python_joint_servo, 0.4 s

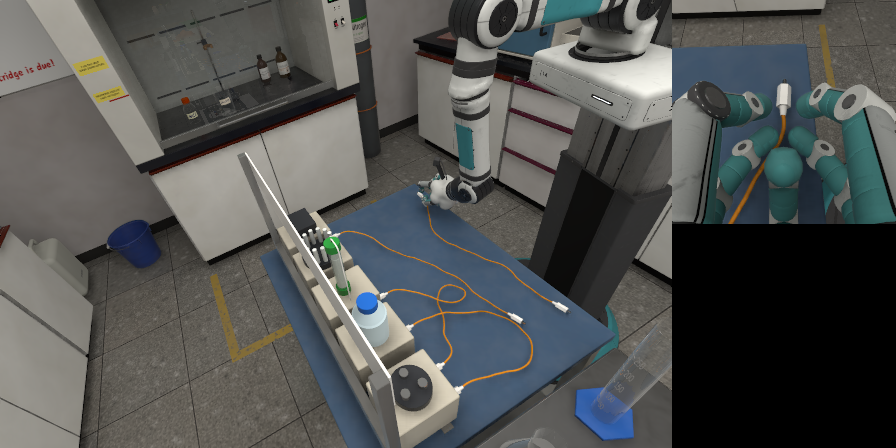R joints -9 75 114 80 -54 155, 426 -141 40, 17 -78 -60, -68 35 -65, 25, tips 0 -28 146, 27 -9 147, 7 9 146, 12 -17 93, -12 -4 146. Torso joints 928. Base. Camera 799 718 775, -4 -75 -66, -96 20 -18
arm.servo_j([-0.165, 1.314, 1.986, 1.402, -0.943, 2.714])
arm.gripper.move(0.025)
arm.move_thumb(0.000, -0.028, 0.146)
arm.move_index(0.027, -0.009, 0.147)
arm.move_middle(0.007, 0.009, 0.146)
arm.move_ring(0.012, -0.017, 0.093)
arm.move_little(-0.012, -0.004, 0.146)
torso.move(0.928)
base.move(0.000, 0.000, 0.000)

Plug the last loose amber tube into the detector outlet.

arm.servo_j([-0.076, 1.363, 1.909, 1.379, -0.936, 2.678])
arm.move_middle(0.007, 0.010, 0.147)
